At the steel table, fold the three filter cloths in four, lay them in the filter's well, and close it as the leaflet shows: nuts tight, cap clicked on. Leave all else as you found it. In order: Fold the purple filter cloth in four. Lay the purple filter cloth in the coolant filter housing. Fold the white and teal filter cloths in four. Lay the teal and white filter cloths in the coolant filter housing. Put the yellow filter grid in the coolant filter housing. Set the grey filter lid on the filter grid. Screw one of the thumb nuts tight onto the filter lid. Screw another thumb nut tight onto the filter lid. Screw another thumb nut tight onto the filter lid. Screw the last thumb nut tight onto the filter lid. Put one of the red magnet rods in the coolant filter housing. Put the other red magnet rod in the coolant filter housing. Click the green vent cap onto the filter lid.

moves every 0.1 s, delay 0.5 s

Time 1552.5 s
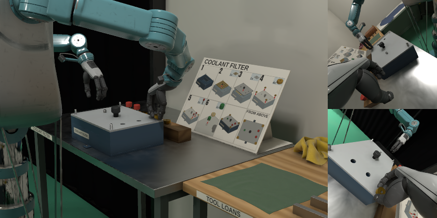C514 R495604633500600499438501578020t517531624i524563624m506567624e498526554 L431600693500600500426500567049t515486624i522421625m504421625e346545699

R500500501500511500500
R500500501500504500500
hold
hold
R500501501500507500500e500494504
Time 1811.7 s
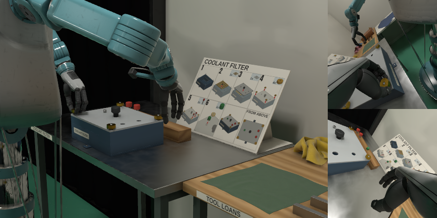C514 R506594590500600500546500589049t516515624i523579625m506579625e486528498 L420604652500600500425500566021t515473624i524437625m506436625e365509708

L501501500501510499500e501502500
L501500499500511500500e494512502
L502500499499512500500
L501500500499514500500
L501500500500517500500e489524502
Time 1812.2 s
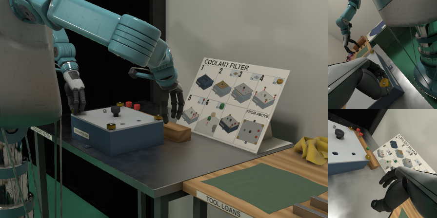C514 R506594590500600500546500589049t516515624i523579625m506579625e486528498 L420604652499600500437499578021t515473624i524437626m506435625e374502706

L501500500500519500500
L501500500500519499500
L501500500500519499500
L502500500500519500500
L502500499500519500500
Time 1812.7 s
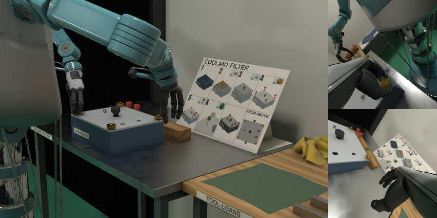C514 R506594590500600500546500589049t516515624i523579625m506579625e486528498 L420604652499600500457500590021t516473624i524437626m506436625e369509707

L502500499500519500500
L501500500500519500500e515502495
L501500499500519500500
L502500499501519500500
L502500499500517500500
